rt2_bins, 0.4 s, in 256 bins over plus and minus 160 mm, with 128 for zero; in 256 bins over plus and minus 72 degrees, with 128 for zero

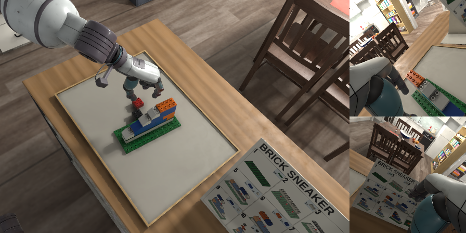R 670 -452 365, 0 0 -100, 100 0 0, 119, tips 21 -14 152, 30 130 154, 6 130 155. L 776 95 140, 3 -3 -100, -92 38 -4, 31, tips 22 -22 153, 22 -91 155, 9 -54 93. Base. Camera 505 -319 848, 37 36 -85, 82 -56 12

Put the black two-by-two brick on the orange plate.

0 128 128 128 128 128 128 0 128 128 128 128 128 128 128 128 128 115 143 77 128 127 158 198 128 128 128 128 129 128 128 128 128 128 128 128
